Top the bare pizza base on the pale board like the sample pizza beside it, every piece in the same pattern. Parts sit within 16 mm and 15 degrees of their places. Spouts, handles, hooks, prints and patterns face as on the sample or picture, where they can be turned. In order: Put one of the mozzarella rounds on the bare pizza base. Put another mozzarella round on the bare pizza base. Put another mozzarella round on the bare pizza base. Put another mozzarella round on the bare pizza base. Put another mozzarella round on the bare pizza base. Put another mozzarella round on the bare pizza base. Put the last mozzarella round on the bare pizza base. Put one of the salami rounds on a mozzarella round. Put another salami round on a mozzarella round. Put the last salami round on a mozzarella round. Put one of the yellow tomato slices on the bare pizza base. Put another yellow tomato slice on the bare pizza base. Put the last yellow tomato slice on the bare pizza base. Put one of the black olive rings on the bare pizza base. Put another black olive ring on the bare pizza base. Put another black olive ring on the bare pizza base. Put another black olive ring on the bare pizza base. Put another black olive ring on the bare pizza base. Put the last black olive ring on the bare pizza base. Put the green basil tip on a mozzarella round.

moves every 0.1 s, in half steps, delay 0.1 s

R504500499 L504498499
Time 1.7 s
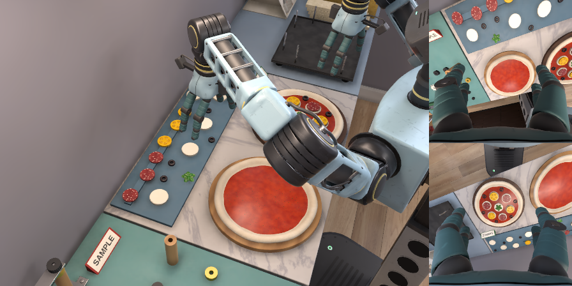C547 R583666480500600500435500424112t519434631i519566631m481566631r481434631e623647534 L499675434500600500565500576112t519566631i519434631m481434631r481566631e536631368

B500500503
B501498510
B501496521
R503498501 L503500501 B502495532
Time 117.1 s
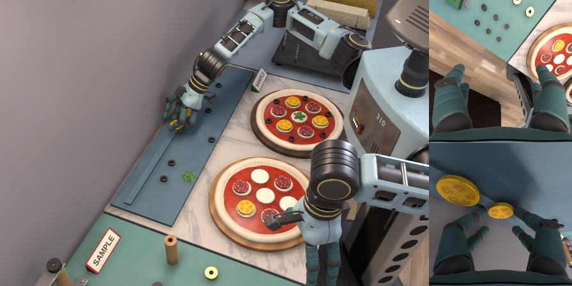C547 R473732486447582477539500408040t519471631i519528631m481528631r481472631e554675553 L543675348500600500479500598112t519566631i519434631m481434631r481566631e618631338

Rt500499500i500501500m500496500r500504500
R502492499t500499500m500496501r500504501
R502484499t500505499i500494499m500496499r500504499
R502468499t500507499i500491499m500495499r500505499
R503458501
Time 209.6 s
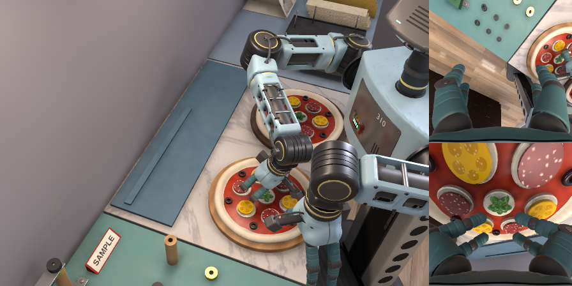C547 R532730424477594525427500431038t519473611i519527612m481527612r481473612e533667485 L543675348500600500479500598112t519566631i519434631m481434631r481566631e618631338

R503514503
R503512503
hold
hold
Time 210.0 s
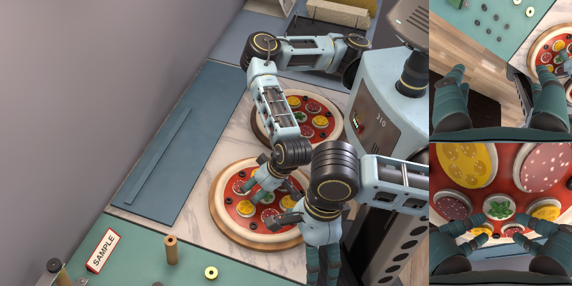C547 R533732424477594525427500431038t519473611i519527612m481527612r481473612e533669485 L543675348500600500479500598112t519566631i519434631m481434631r481566631e618631338

R501500502
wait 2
R501502502t500510498i500491497m500491497r500509497
hold
R501504502i500491498
Rt500506499i500494499m500494499r500506499
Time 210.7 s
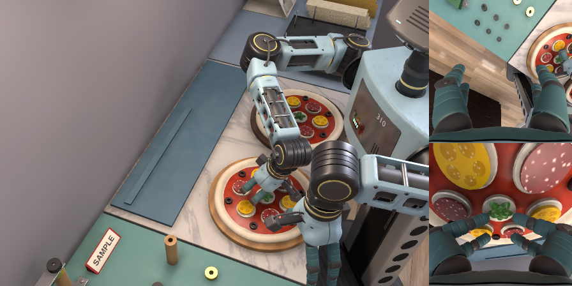C547 R532733424477594525427500431026t519480610i519522610m481522610r481478610e533669485 L543675348500600500479500598112t519566631i519434631m481434631r481566631e618631338

Rt500501500i500500499m500495500r500505500
Rt500501499i500498499m500499499r500501499
Rt500501498i500496498m500498498r500502498
hold
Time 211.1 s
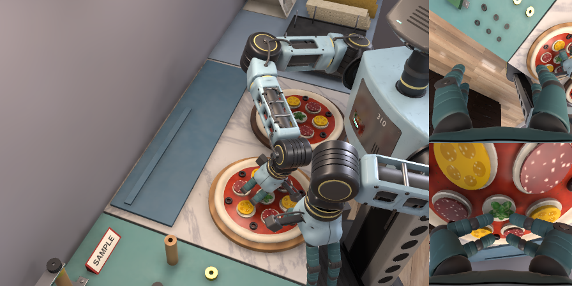C547 R532733424477594525427500431020t519483609i519520609m481516609r481484609e533669485 L543675348500600500479500598112t519566631i519434631m481434631r481566631e618631338

R503494503t500503500m500498499r500502499
R503484503t500503500i500496499
R501474504
R501466502m500499500r500501500
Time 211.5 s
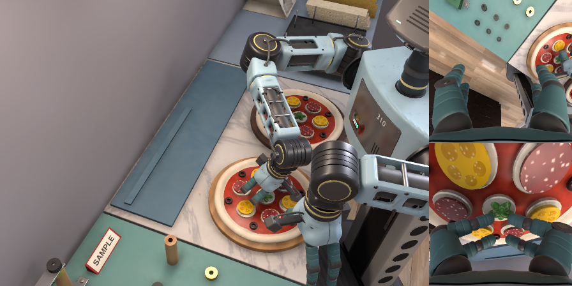C547 R533732424477594525427500431015t519485608i519517608m481515608r481485608e533669485 L543675347500600500479500598112t519566631i519434631m481434631r481566631e618631338

R501472502t500502500i500498500m500498500r500502500
Rt500500501i500500501m500500501r500500501
Rm500500502r500500502
Ri500500501
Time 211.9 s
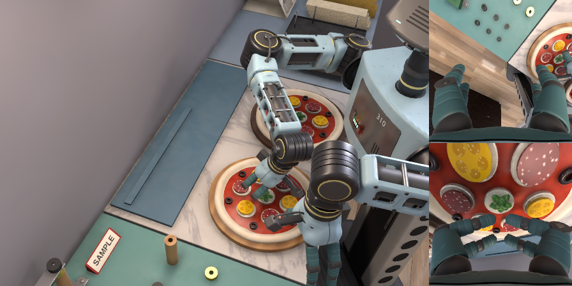C547 R532728424477594525427500431011t519487608i519514608m481514608r481487608e533667485 L543675348500600500479500598112t519566631i519434631m481434631r481566631e618631338

Rt500497500i500502501m500503501r500497501
R503500503500506500500t500487502i500512503m500513502r500487502
R504498505500516500500t500487503i500513503m500513503r500487503
R506498506500528500500
R506498506500538500500i500505501m500505501r500495501
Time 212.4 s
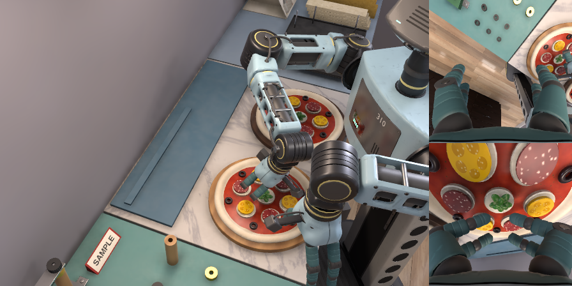C547 R533728424477594525425500433030t519476611i519523611m481523611r481478611e533667485 L543675348500600500479500598112t519566631i519434631m481434631r481566631e618631338

R508500506500542500500e503496491
R508500506500542500500e506484492
R508504506500534500500e507482489
R506508504500524500500
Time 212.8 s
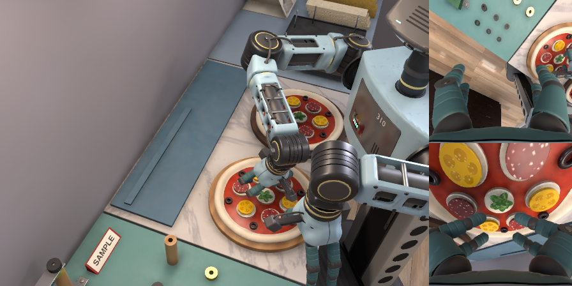C547 R534728425484594530413500451038t519473612i519527612m481527612r481473612e534667484 L543675348500600500479500598112t519566631i519434631m481434631r481566631e618631338

R503510503
hold
hold
hold
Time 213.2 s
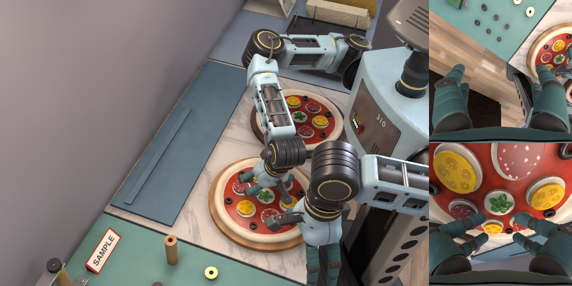C547 R534729425487594532408500461038t519473612i519527612m481527612r481473612e534666483 L543675347500600500479500598112t519566631i519434631m481434631r481566631e618631338

hold
R503502501
R501506502
R501512502
R501514502
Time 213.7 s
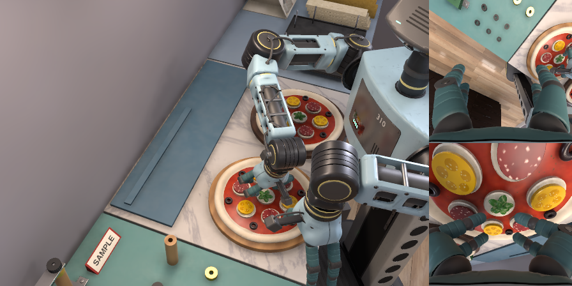C547 R534730425487594532408500461038t519473612i519527612m481527612r481473612e534666483 L543675348500600500479500598112t519566631i519434631m481434631r481566631e618631338

R501514502
R501514502
R501510502
R501506502
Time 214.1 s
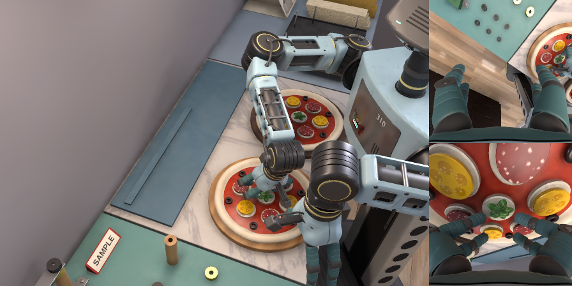C547 R534732425487594532408500461038t519473612i519527612m481527612r481473612e534667483 L543675347500600500479500598112t519566631i519434631m481434631r481566631e618631338

hold
hold
R501502502t500501499i500499499m500499499r500501499
R501504502t500509497i500491497m500491497r500509497
Rt500506498m500491497r500509497
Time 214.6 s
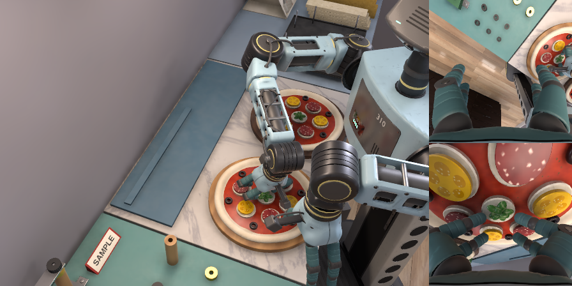C547 R534733425487594531408500461037t519473612i519527611m481527611r481473611e534668483 L543675348500600500479500598112t519566631i519434631m481434631r481566631e618631338

Rt500498501i500491498m500491498r500509498
R501502504i500503500m500494499r500506499
Rm500495500r500505500
Rt500504498i500498499m500499499r500501499
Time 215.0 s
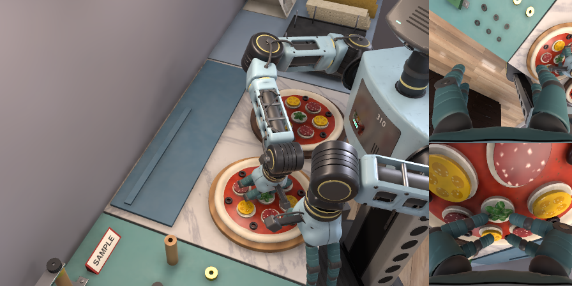C547 R534733425487594531408500461029t519476611i519521610m481517609r481483609e534668482 L543675347500600500479500598112t519566631i519434631m481434631r481566631e618631338

Rt500506497i500492497m500499498r500501498
R503494503i500492497
R503482501i500495498m500499499r500501499
R503470501t500503499
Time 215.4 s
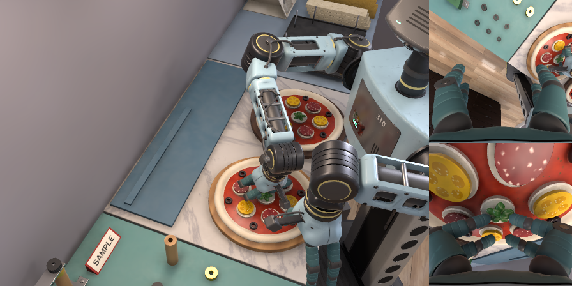C547 R534733425487594531408500461023t519479609i519519609m481515607r481485607e534668483 L543675348500600500479500598112t519566631i519434631m481434631r481566631e618631338

R501462502i500497499m500499500r500501500
R501470502i500498500m500499500r500501500
Rt500501500i500498500m500499500r500501500
Rt500504501i500499502m500499502r500501502
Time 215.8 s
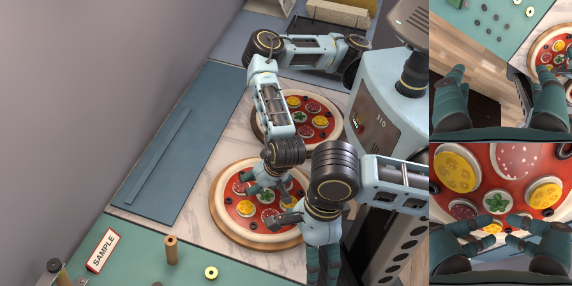C547 R534728425487594531408500461016t519482608i519515607m481515607r481485607e534666483 L543675348500600500479500598112t519566631i519434631m481434631r481566631e618631338

hold
Rt500499501i500500501m500500501r500500501
Rt500498500i500499500m500499500r500501500
R503504503t500496500i500503500m500503500r500497500
R506510504t500494501i500508501m500508501r500492501
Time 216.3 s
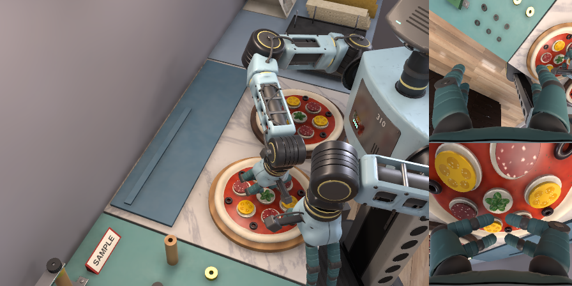C547 R534728425487594531408500461014t519483609i519514609m481514609r481486609e534665483 L543675347500600500479500598112t519566631i519434631m481434631r481566631e618631338

R506514504t500492501i500511501m500511501r500489501
R506514506
R506514504
R503514503
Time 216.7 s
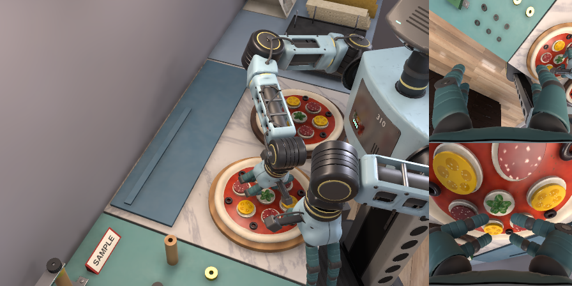C547 R534730425487594532408500461031t519476610i519523610m481523610r481477610e534666483 L543675348500600500479500598112t519566631i519434631m481434631r481566631e618631338

R503514501
R501514502
R501514502
R501510502
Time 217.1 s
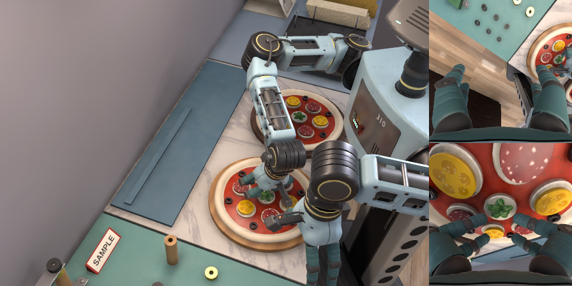C547 R535732425487594532408500461034t519475610i519525610m481525610r481475610e534668483 L543675347500600500479500598112t519566631i519434631m481434631r481566631e618631338

hold
hold
hold
R503502503t500505499i500495499m500495499r500505499
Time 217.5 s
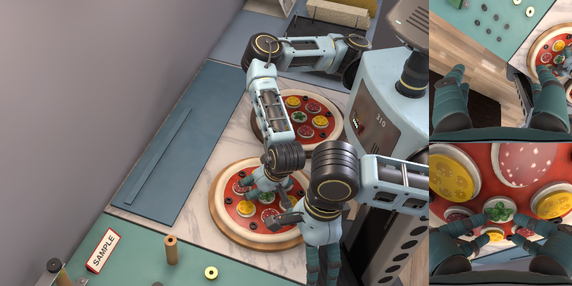C547 R535734425487594531408500461034t519475610i519525610m481525610r481475610e534668483 L543675348500600500479500598112t519566631i519434631m481434631r481566631e618631338

R503504503t500511499i500489499m500489499r500511499
Rt500501500i500499500m500498500r500502500
R501504502t500499499i500498498m500500498r500500498
Rm500503499r500497499
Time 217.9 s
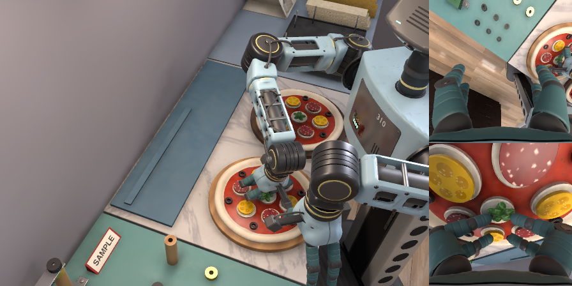C547 R535734425487594531408500461024t519481609i519521610m481518609r481482609e534668483 L543675348500600500479500598112t519566631i519434631m481434631r481566631e618631338

Rt500503499i500495498m500496498r500504498
hold
R501502504
hold
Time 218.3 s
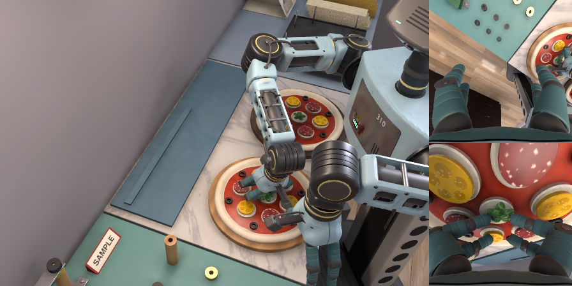C547 R535734425487594531408500461024t519480608i519520608m481518608r481482608e534668483 L543675348500600500479500598112t519566631i519434631m481434631r481566631e618631338

R501502504
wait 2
R501492504
R501482504
R501470502
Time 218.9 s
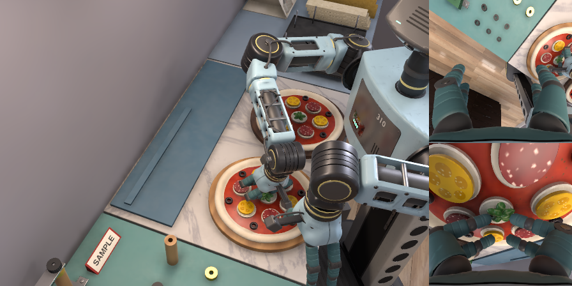C547 R535734425487594531408500461023t519480608i519520609m481516607r481484607e533668483 L543675347500600500479500598112t519566631i519434631m481434631r481566631e618631338

R501462502i500497499r500500501
R503470501
hold
Rm500500501
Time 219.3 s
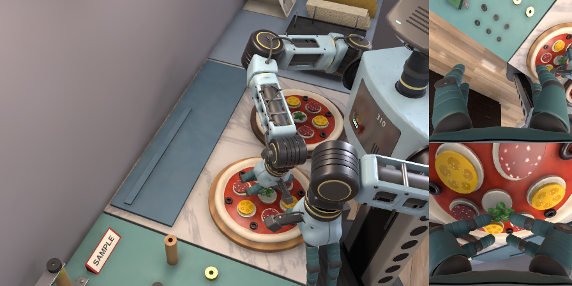C547 R535729425487594531408500461023t519480608i519520609m481516607r481484608e534666483 L543675348500600500479500598112t519566631i519434631m481434631r481566631e618631338

R501498502
R501498502
hold
R501496502500494500500
R499494503500484500500
R498494501500470500500
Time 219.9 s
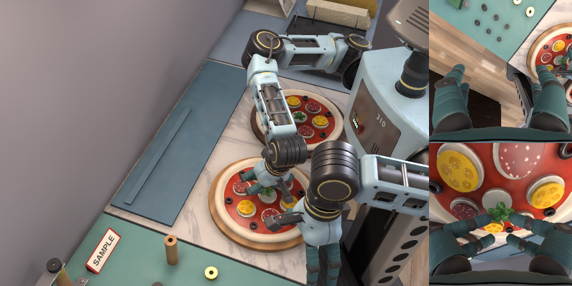C547 R535728425487594531408500460023t519480608i519520609m481516608r481484608e534666483 L543675347500600500479500598112t519566631i519434631m481434631r481566631e618631338

R496496499498460501500
R495498497498452501500
R495498497500450500500e501490508
R496498495501448502500
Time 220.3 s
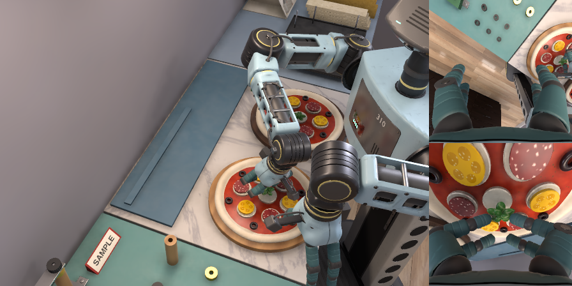C547 R534728425481594528418500443023t519480608i519520609m481516608r481484608e534665485 L543675347500600500479500598112t519566631i519434631m481434631r481566631e618631338

R496498495501448502500
R496500495500448500500
R496500495500450500500
R497500497500450500500
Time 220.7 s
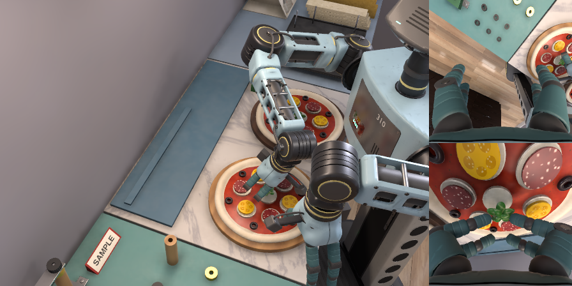C547 R533728423473594521438500422023t519480608i519520609m481516608r481484608e534664486 L543675347500600500479500598112t519566631i519434631m481434631r481566631e618631338

R498498494498448501500
R498498494500448500500
R500498494500448500500
R500500494500450500500e497496522
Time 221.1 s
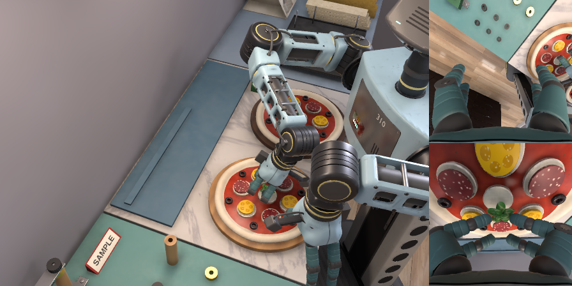C547 R532728422468594513463500407023t519480608i519520609m481516608r481484608e533664489 L543675348500600500479500598112t519566631i519434631m481434631r481566631e618631338

R500500494500450500500i500496498m500500499r500500499
R500500494500448500500t500503499m500499499r500501499
R502498493500448500500
R502498493500448500500
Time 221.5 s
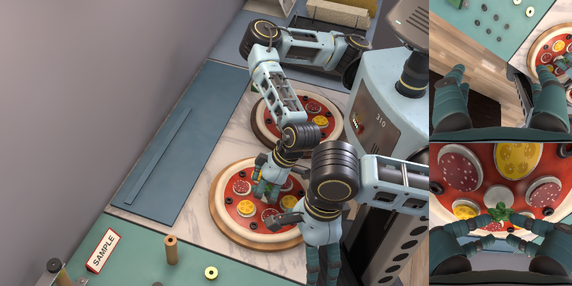C547 R531728420466594503491500400023t519480608i519520609m481516608r481484608e533664492 L543675348500600500479500598112t519566631i519434631m481434631r481566631e618631338

R503498495500448500500
R504500494498450501500
R504500494498448501500
R504500494500450500500e497502524
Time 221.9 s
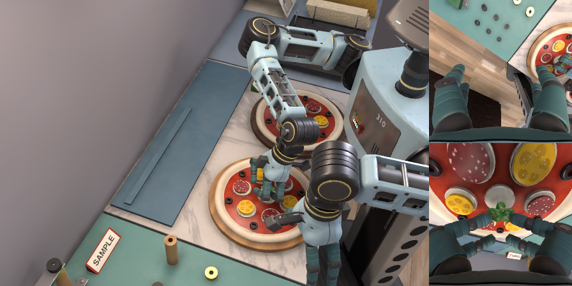C547 R532728419466594493521500402023t519481609i519520609m481516607r481484607e532664496 L543675347500600500479500598112t519566631i519434631m481434631r481566631e618631338

R504498494500448500500
R504498494500450500500
R506498494500448500500
R507500496500448500500
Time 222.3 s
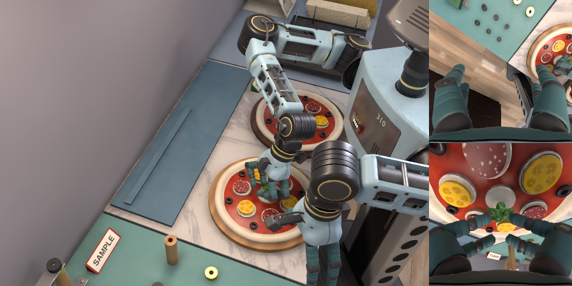C547 R532728417470594484548500412023t519481609i519520609m481516607r481484607e532665500 L543675347500600500479500598112t519566631i519434631m481434631r481566631e618631338

R507500496500448500500
R507500496500448500500
R508498498500450500500
R510498497497450499500
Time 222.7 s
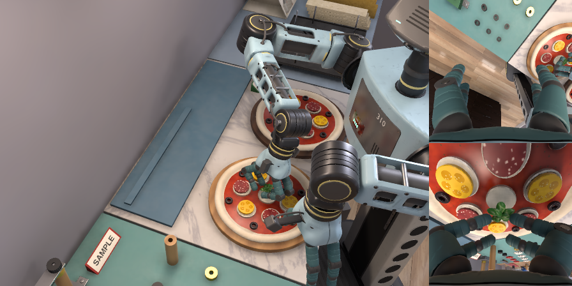C547 R533728416476594476571500430023t519481609i519520609m481516607r481484607e531667504 L543675348500600500479500598112t519566631i519434631m481434631r481566631e618631338

R510498497497450499500e500506521
R510500497498450501500
R508504499500454500500
R506512500500466500500
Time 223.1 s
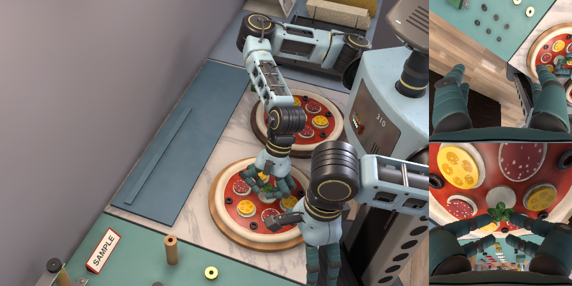C547 R535728415484594469588500453023t519481609i519520609m481516607r481484607e531668507 L543675348500600500479500598112t519566631i519434631m481434631r481566631e618631338

R504524501
R503528501500492500500t500502499
R503526501m500501500r500499500
R503518501
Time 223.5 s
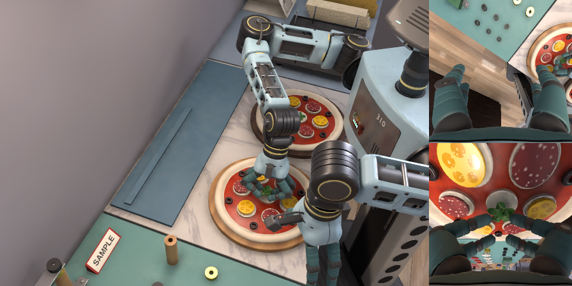C547 R535731415489594468594500467023t519481609i519520609m481516607r481484607e531670508 L543675348500600500479500598112t519566631i519434631m481434631r481566631e618631338

hold
R501504504
hold
hold
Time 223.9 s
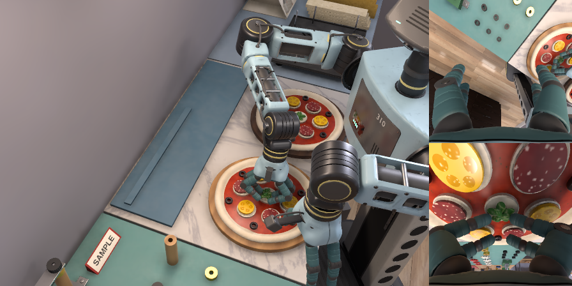C547 R536733414489594468594500467023t519481609i519520609m481516607r481484607e531672507 L543675348500600500479500598112t519566631i519434631m481434631r481566631e618631338

hold
R501492502i500497498
R501484502t500501500i500499500
R501474502t500499500i500501500m500501500r500499500
R499468504t500496500i500503500m500503500r500497500
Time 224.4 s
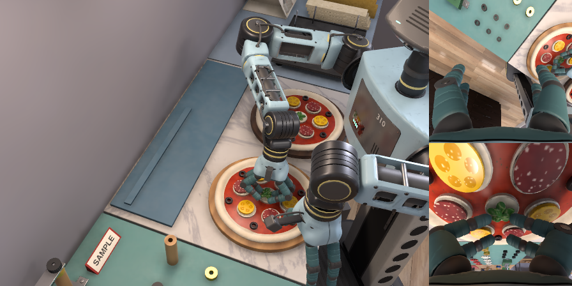C547 R535732415489594468594500467023t519481609i519520609m481517607r481483607e531671508 L543675348500600500479500598112t519566631i519434631m481434631r481566631e618631338

R492458515t500495500i500505500m500506500r500494500
R483450531t500493502i500506502m500509503r500491503
R465442555t500495503m500508504r500492504
R452440574500502500500i500503502
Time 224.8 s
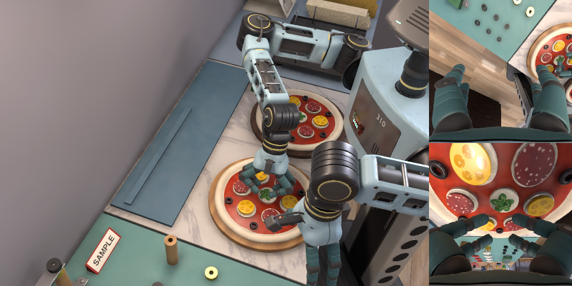C547 R534726416489594468594500467032t519476609i519524609m481522608r481479608e531669510 L543675347500600500479500598112t519566631i519434631m481434631r481566631e618631338

R441442590t500499501e525488591
R436446600e532488593
R431462606500502500500
R429480607
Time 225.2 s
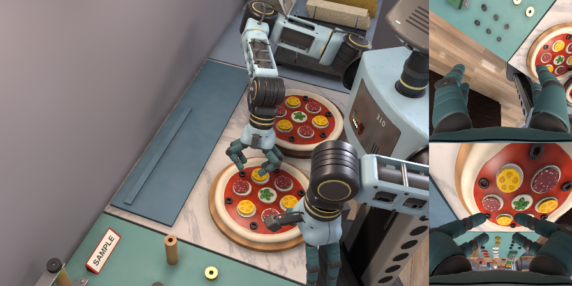C547 R525717429488594467594500466038t519473612i519527611m481527611r481473611e535667524 L543675348500600500479500598112t519566631i519434631m481434631r481566631e618631338

R429492607
R427498607502502499500
R430500609503504501500
R429502607
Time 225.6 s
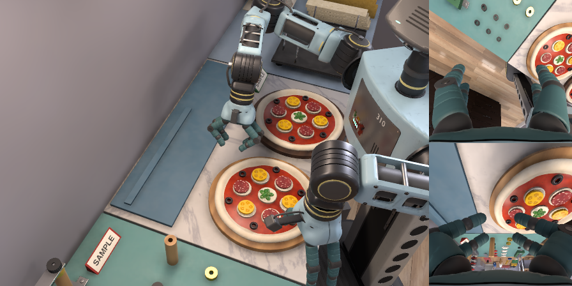C547 R514714446489594467594499466038t519473612i519527611m481527611r481473611e541670538 L543675348500600500479500598112t519566631i519434631m481434631r481566631e618631338

R429500607e537514551
R431500604e534506541
R438500595500502500500
R449500582
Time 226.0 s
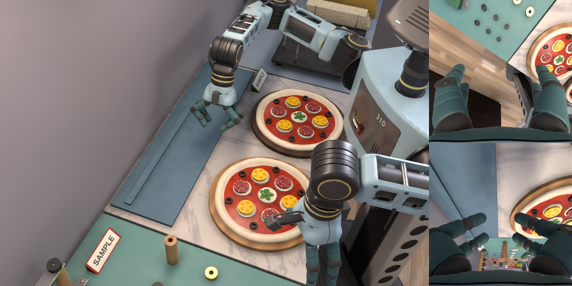C547 R502714464488594468593500464038t519473612i519527611m481527611r481473611e548672547 L543675348500600500479500598112t519566631i519434631m481434631r481566631e618631338

R461498561
R474498542503502501500
R486498523
hold
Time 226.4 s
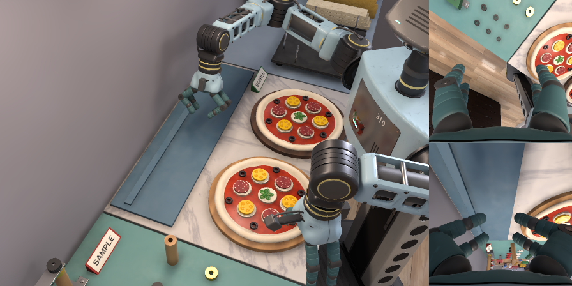C547 R495714475488594467593499464038t519473612i519527611m481527611r481473611e551673550 L543675348500600500479500598112t519566631i519434631m481434631r481566631e618631338

hold
hold
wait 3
R501500497
hold
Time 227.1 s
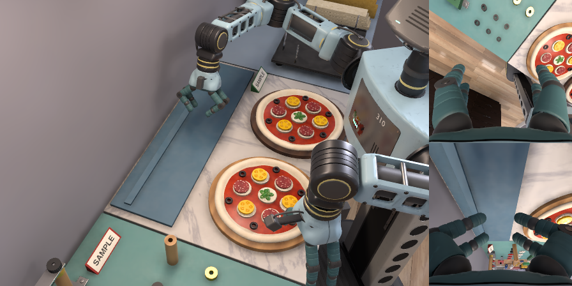C547 R494714477487594468593500463038t519473612i519527611m481527611r481473611e551673551 L543675348500600500479500598112t519566631i519434631m481434631r481566631e618631338

hold
R502498499
hold
hold
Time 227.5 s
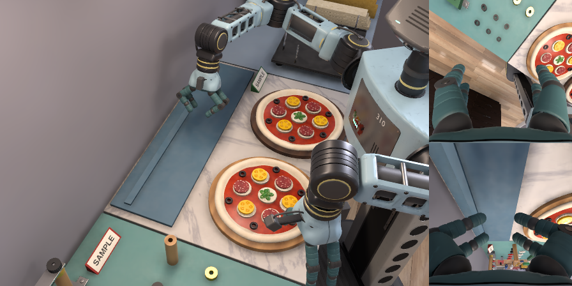C547 R494715476487594468593500463038t519473612i519527611m481527611r481473611e551673550 L543675348500600500479500598112t519566631i519434631m481434631r481566631e618631338

hold
hold
hold
hold
